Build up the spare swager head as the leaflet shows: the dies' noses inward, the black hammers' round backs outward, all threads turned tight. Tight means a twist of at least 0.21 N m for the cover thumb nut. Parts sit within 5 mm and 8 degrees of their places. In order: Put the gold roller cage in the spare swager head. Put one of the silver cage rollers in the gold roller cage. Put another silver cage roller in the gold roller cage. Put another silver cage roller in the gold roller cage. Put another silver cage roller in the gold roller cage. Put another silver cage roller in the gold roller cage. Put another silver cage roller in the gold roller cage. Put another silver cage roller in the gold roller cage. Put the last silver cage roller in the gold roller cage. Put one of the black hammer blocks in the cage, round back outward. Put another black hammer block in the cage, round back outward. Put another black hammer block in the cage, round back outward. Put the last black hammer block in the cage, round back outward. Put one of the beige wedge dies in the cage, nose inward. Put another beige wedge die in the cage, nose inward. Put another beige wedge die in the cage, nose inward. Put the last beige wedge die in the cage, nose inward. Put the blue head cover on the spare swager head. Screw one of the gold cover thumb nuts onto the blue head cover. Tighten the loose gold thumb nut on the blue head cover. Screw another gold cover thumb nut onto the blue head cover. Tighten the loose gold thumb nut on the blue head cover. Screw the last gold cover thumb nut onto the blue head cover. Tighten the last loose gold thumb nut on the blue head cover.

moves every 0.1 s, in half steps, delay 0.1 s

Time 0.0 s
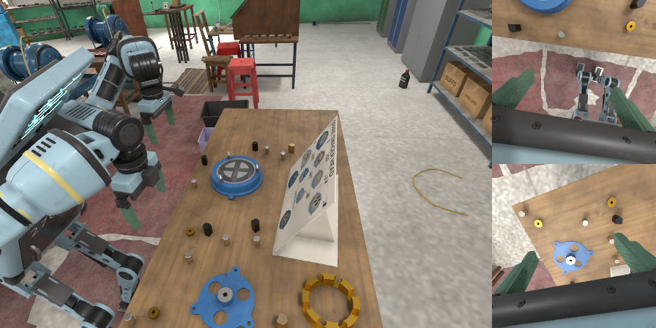C538 R430621361500600500525500597110e381582304 L420617440500600500475500403110e381566508

hold
R500496500 L500496500
R500486500e506504498 L500486500e492482498
R498474500e510502498 L498474500e488466496
R498464500e508490500 L498464500e486454494
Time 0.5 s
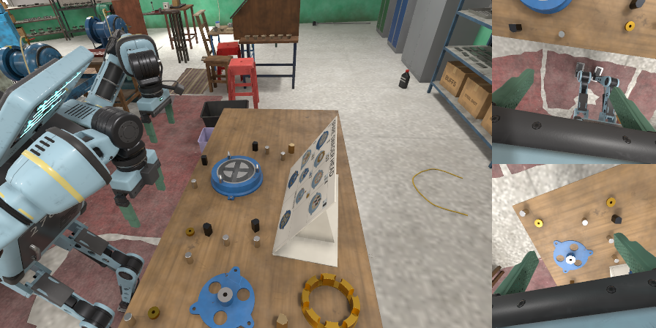C538 R430618361500600500525500597110e382582304 L420615441500600500475500403110e380565507

R500456500500500498500e506482504 L498456500500500498500e486450494
R500444502e504474508 L500446500e486448494
R500446500e500468508 L500448500e488450494
R500454500e498466508 L500454500e490452494
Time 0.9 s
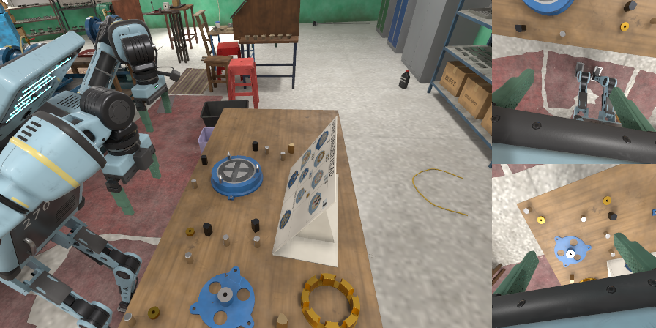C538 R430607361501600501525499597110e383578305 L420604441501600500475500403110e377554506

R500462500e498468506 L498462500e492454496
R498460500e498466506 L498460500e492454496
R498456500e496464506 L500456500e490452496
R498458500500500498500e494464506 L500458500500500498500e490452496
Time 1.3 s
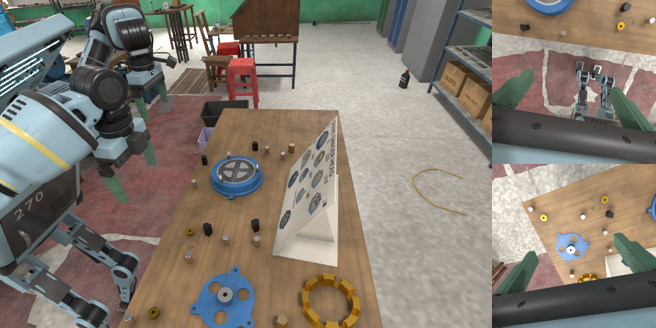C538 R429598361501600500525499597110e382571307 L420595441501600500475500403110e375544505

R500458500e494462506 L498458500e490452496
R500456500e492460510 L498456500e490450496
R498454502e490458510 L500456500e488448496
R498458502e488458510 L500460500e488448494
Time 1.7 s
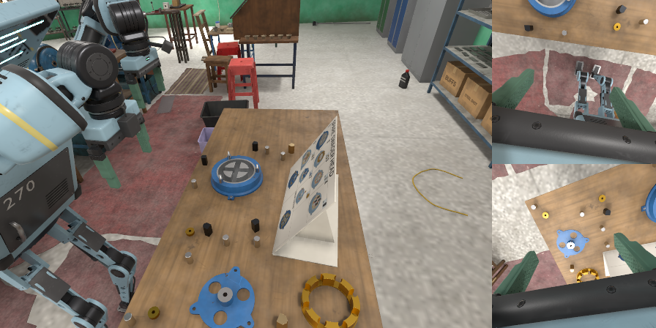C538 R429588361502600500525499597110e381562308 L419585441502600500475501403110e373533504

R500462500e486460510 L498460500e488450494
R500460500498500498500e486460512 L498460500e488450494
R500462500e484460514 L500462500e488452494
R500466500500500500500e482462516 L502466500e488454492
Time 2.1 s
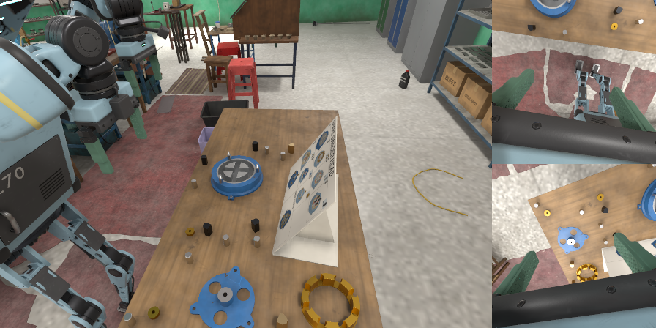C538 R429579362503600500525500597110e378553311 L419576441502600500475501403110e370522502

R502470500e480466520 L502468500e490456490
R502476500500500502500e478470526 L502474500e490458488
R504490500500500504500e482480524 L504486500500500502500e496468486
R506508498e494498514 L506504498500500504500
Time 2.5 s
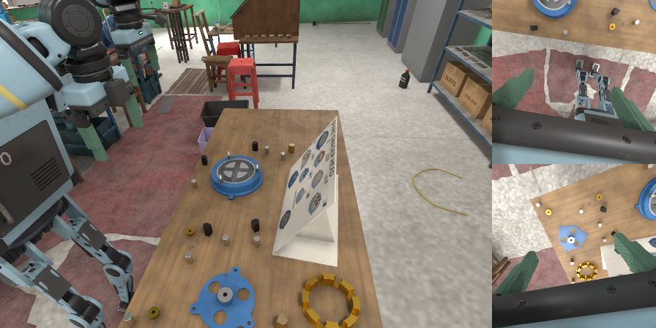C538 R429572361502600500525500597110e374545315 L419570441502600500475501403110e368512500

R506514498502500502500 L506510498
hold
hold
hold
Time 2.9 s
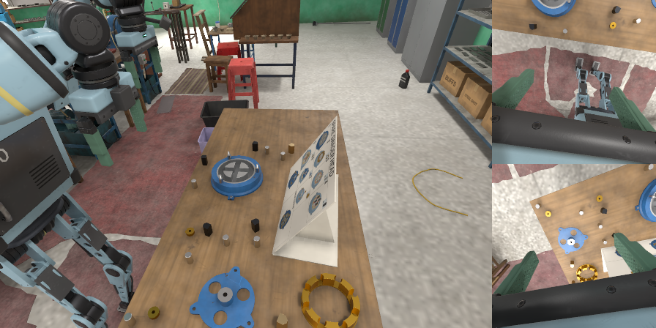C538 R430575361500600501525499597110e373546317 L421571440500600500475500403110e369511499

hold
B503500504
L502498500 B510500514
B518501526
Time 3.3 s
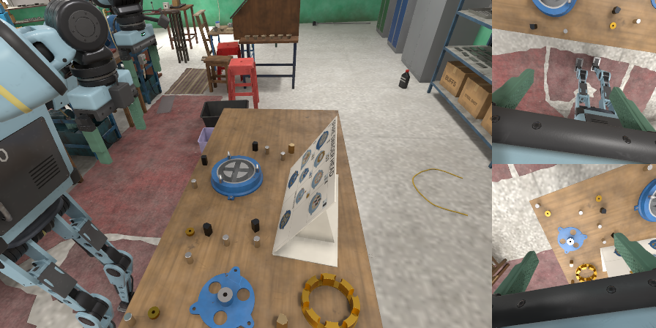C538 R431574362500600501524499597110e374546317 L420571441500600500476500403110e369510499

B526502537
B534502547
B540503556
B545504563
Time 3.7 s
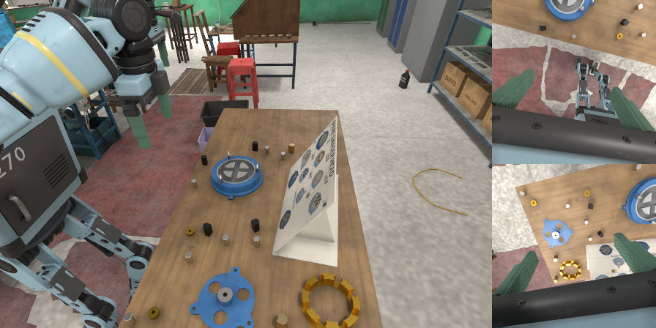C538 R447574375500600501512499599110e393546322 L427571452500600500488500401110e369510503

B549504570
B553504575
B554505576
B555506578
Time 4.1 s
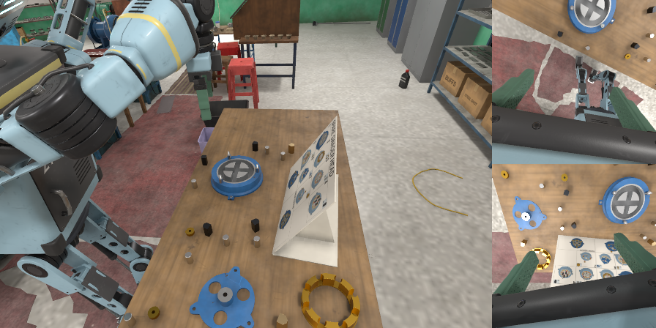C538 R471574402500600501490499600110e428546338 L435571473500600500510500400110e367510510

B554505577
B552505575
B549505570
R498498500 B545504564
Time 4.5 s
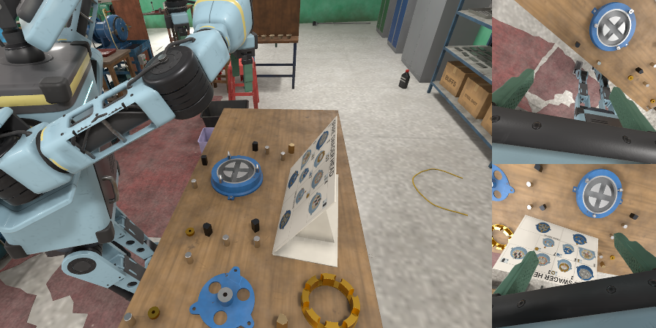C538 R490574436500600501468499595110e463545365 L439571497500600500532500405110e364510517

B540503556
B534502548
B527501538
B519501527
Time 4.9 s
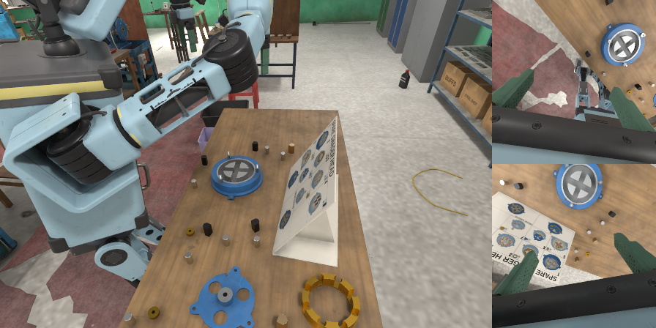C538 R499574463500600501453499588110e484545389 L438571515500600500547500412110e360510522

B510501515
hold
hold
hold
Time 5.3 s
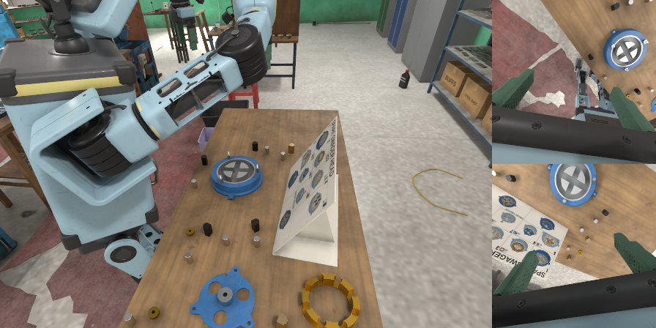C538 R499574470500600501449499586110e490545398 L437571519500600500550500414110e359510524

hold
hold
hold
hold
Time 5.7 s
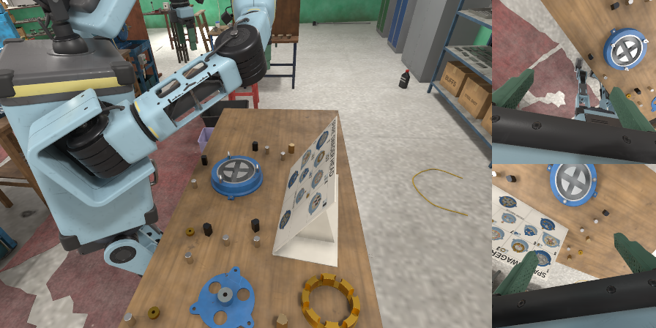C538 R499574469500600501450499586110e490546397 L437571519500600500550500414110e359510524

hold
R502510478500506500462e512492472
R506522452500512500500e523482438
R509532420500516500500e535488406
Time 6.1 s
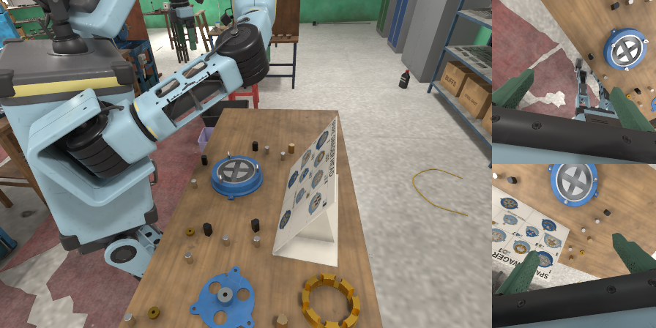C538 R499576466500600501452499588099e491545395 L436571519500600500550500414110e359510524

R509540396500518500500e539506388
R509546382500520500500 L500500498
R509546380500522500500
R511552380498522502500
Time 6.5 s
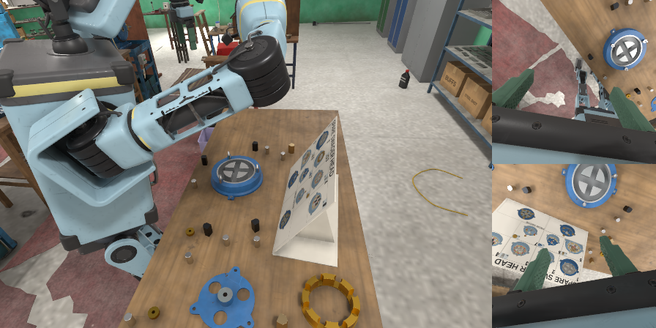C538 R501584444501600501465499594072e498545372 L436571518500600500550500414110e359510523

R513550380498522502500
R511550378500520500500e495532376
R511550378500520500500e485530376
R511548378498522500500
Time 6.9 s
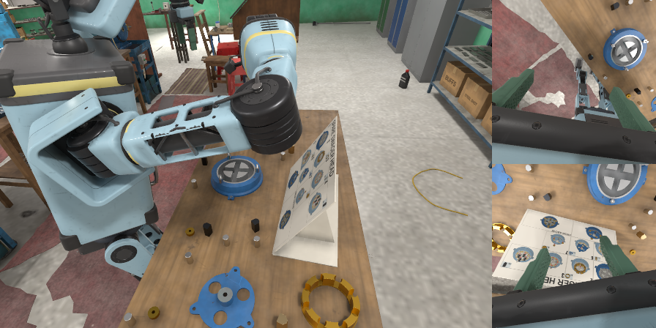C538 R503596417501600501480499598072e500553345 L437571519500600500550500414110e359510524

R511550378498522502500
R511546380500520500500
R511550380498520500500
R509550380498522500500
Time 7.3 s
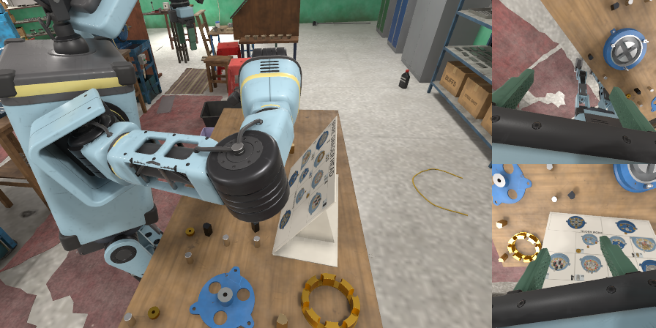C538 R505607391501600501496499600072e493561319 L437571519500600500550500414110e359511524

R509550380498522502500
R511550380500520500500
R513552382500520500500
R521562392498522500500
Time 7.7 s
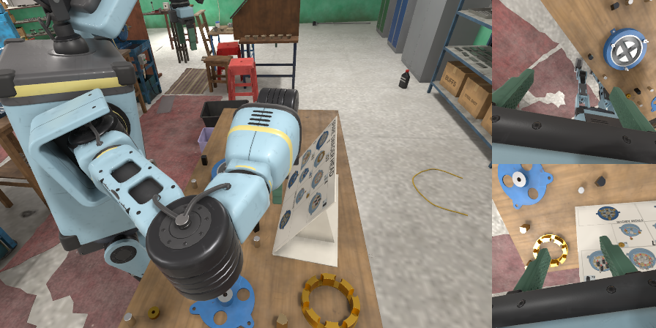C538 R507618365500600501512499599072e477570298 L437571519500600500550500414110e359511524

R533574406498522500500
R547588426500520500500
R557596441500520500500
R564602453498520500500
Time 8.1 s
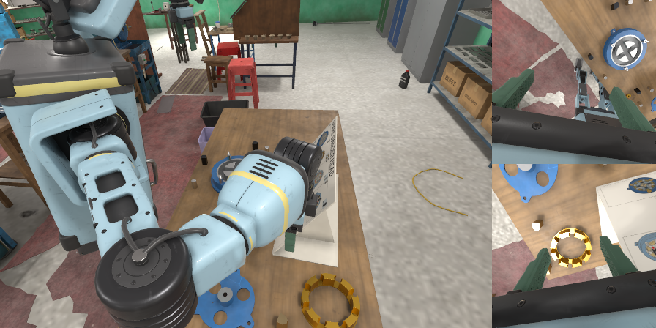C538 R515635345500600501528499596072e464574288 L436571519500600500550500414110e359511524

R566604459498522498500
R568606463500522498500
R566604465500520498500
R558592469500520498500
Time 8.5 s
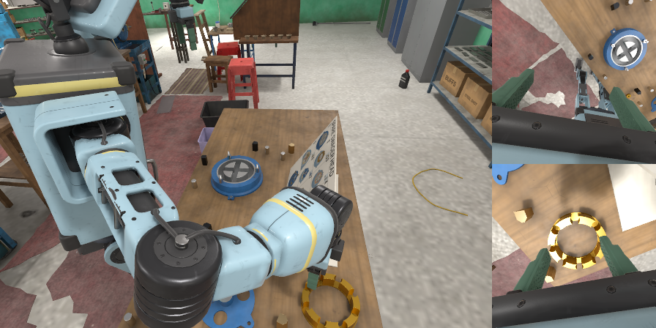C538 R529658335500600500543500590072e470576292 L436571519500600500550500414110e359511524

R548574478502520500500e542510538
R536552486502518500500
R526530492500512498500
R510520496
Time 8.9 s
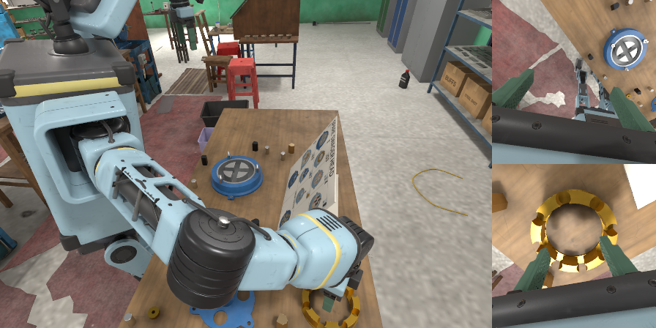C538 R538672330499600500555500583072e479578300 L437571519500600500550500414110e359510524

R504506500500502498500
hold
hold
R498504502500512500500
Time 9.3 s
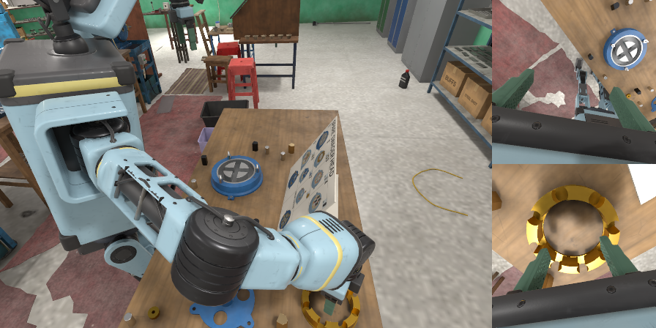C538 R539674330500600500556500583072e480579301 L436571519500600500550500414110e359511524

R496508504500526500500
R496510504500532500500
R496508504500532500500
R496508504500530500500
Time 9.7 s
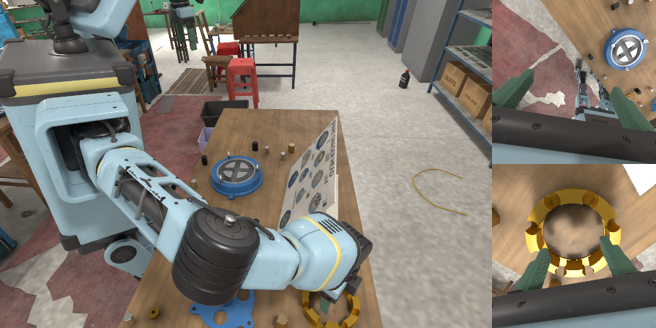C538 R538676330500600500571500570072e480579301 L436571519500600500550500414110e359511524

R496512502500528500500
R496528502500518500500
R498542500500506500538
R500530500
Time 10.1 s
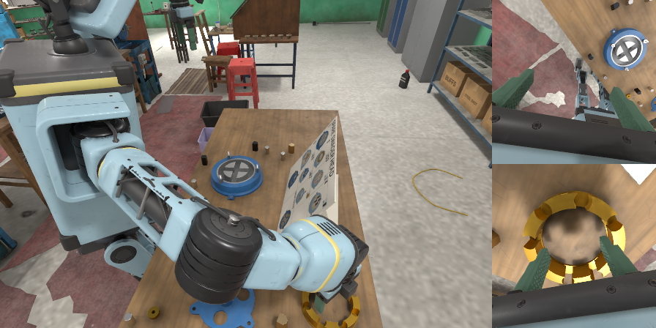C538 R537680331500600500582500558072e481581302 L436571519500600500550500414110e359511524

R500510500
hold
R500500500
hold
R500502500
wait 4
R500484500
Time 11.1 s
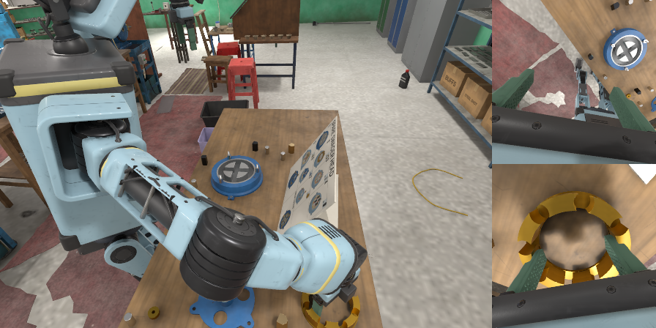C538 R537683331500600500582500558085e482582304 L436571519500600500550500414110e359511524

R500462500
R502424500500502498500
R494396504500504498500
R462388506500508500500
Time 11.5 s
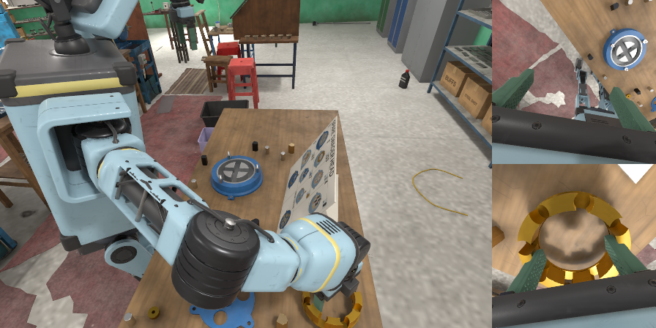C538 R537673331500600500582500557085e480580301 L437571518500600501550500414110e359511524

R430394511500512500500
R408404513500516500500
R400412517500516498500
R398422533500516500500
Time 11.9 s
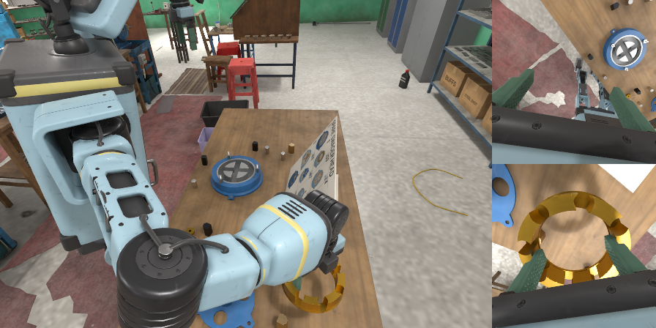C538 R521652333500600500587500549085e466575290 L437571518500600500550500414110e359511524

R402434553500516500500e458502478
R423456585500516500500e502502500
R443482609502514500500e548500526
R457498624502514500500
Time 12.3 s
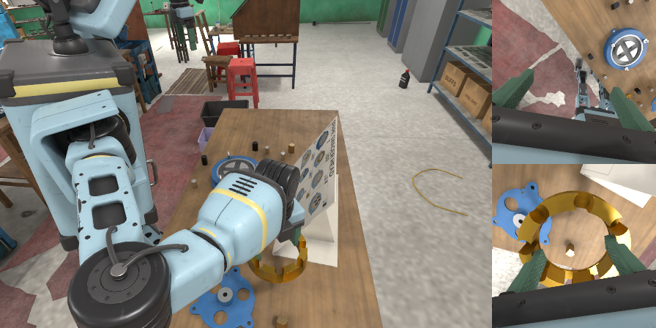C538 R503642347501600499593500538085e458575285 L436571518500600501550500414110e359511524

R463508628500514502500
R467506632502514500500
R467506630502514500500e601496597
R465508628502514500500
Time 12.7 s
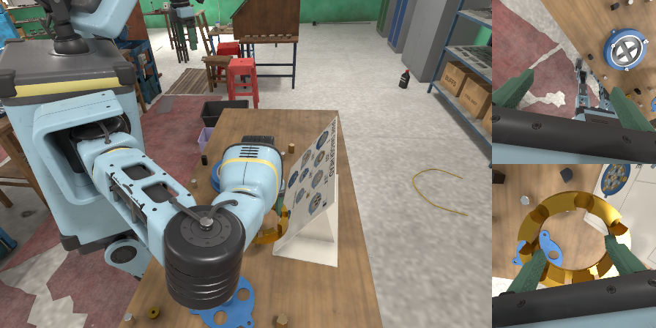C538 R496645374500600500596500526085e477575298 L437571518500600501550500414110e359511524

R467506628500514500500
R465508630500514502500
R467508630502516500500e559508635
R467508628502516500500e545506636
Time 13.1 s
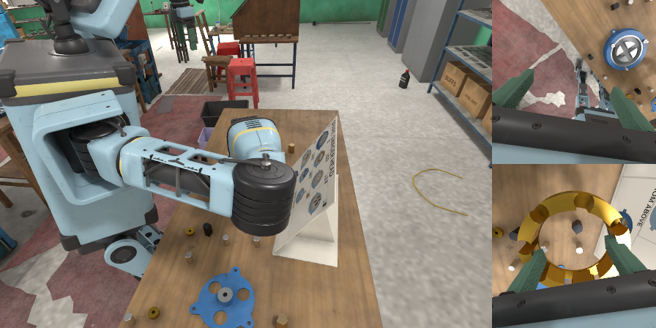C538 R489648402500600499599500515085e496576324 L437571519500600501550500414110e359511524

R467506626502514500500
R463508628500514502500
R467506628500514500500
R467506626502514500500
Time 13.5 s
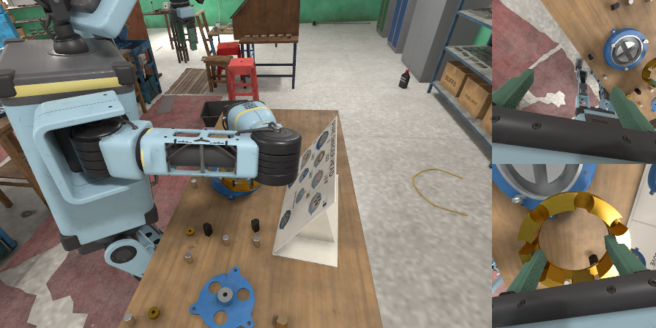C538 R482651430500600499600500502085e504580355 L437571519500600501550500414110e359511524

R467508624502514500500e481512624
R469518616502514500500e473514616
R473532604502514500500
R485548562500514500500
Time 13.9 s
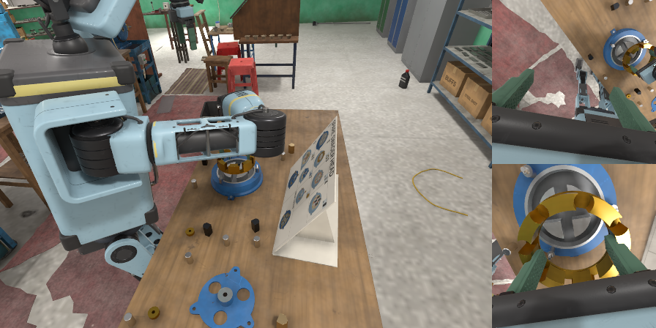C538 R476656456500600500600500491085e500584382 L437571519500600501550500414110e359510523

R496550524502512498500
R502538502502506498500
R500520496
R500502500
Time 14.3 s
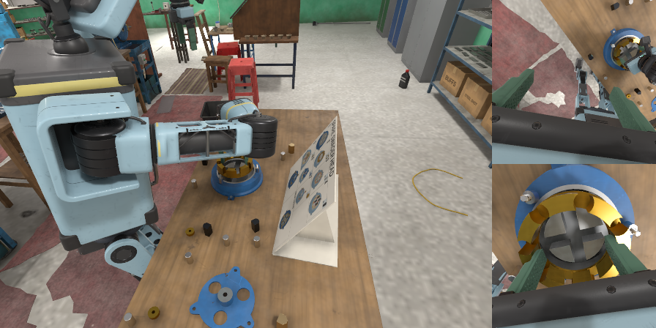C538 R474667461500600500599500484085e496591391 L437571519500600500550500414110e359510524

R500496500
hold
hold
hold
hold
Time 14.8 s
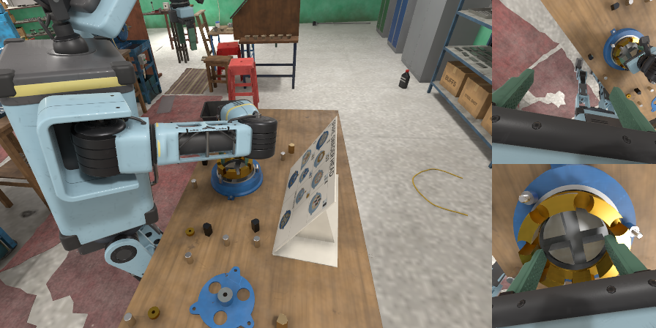C538 R474668461500600500599500484085e496592391 L437571519500600500550500414110e359510524

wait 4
R500494500
R500498500
R500504500500502500500
R500504500
R500504500
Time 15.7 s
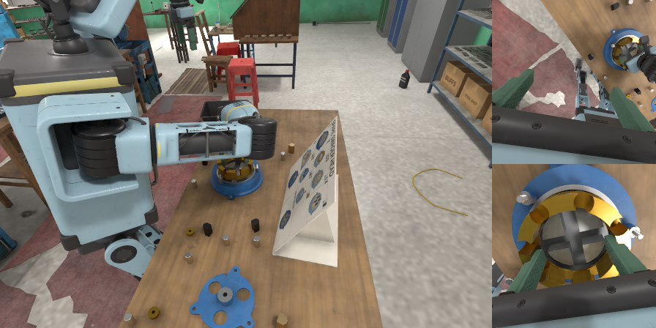C538 R475669461500600500599500484085e496593391 L437571519500600500550500414110e359510524

R500502502
R498504500
R498504500
R500504500
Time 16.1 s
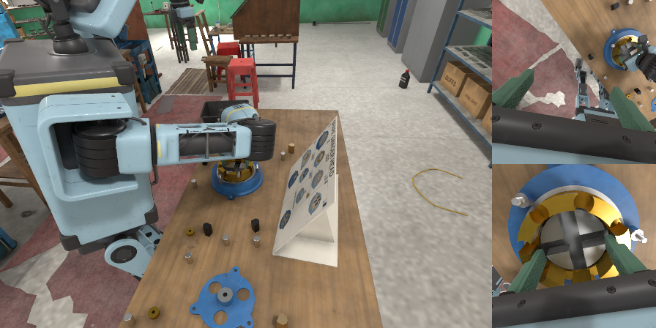C538 R475672461500600500599500483085e495594391 L437571519500600500550500414110e359510524

R500502500
R500502500
R498504500
R500504500
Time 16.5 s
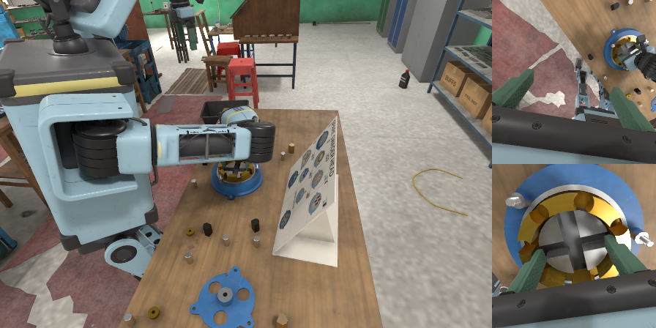C538 R475674461500600500599500483085e495595391 L437571519500600500550500414110e359510524

R500504500
R500502500
R498502500
R500502500
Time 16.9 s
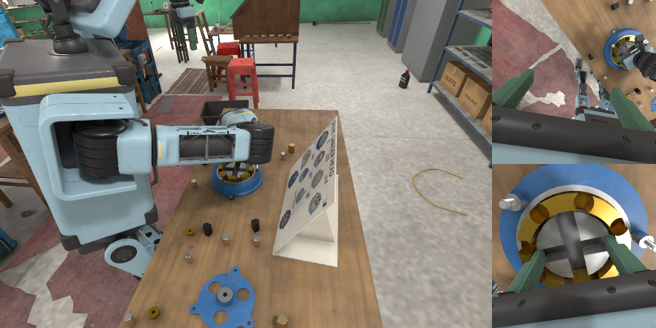C538 R475677461500600500599500483085e494597392 L437571519500600500550500414110e359510524

R500500500
hold
hold
hold
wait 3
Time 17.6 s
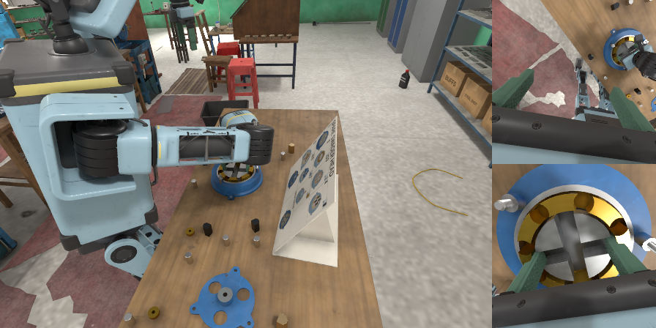C538 R475678461500600500599500483085e494598392 L437571519500600500550500414110e359510524

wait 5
R498494500500500500490
hold
R500494498500500500492
hold
R500500500
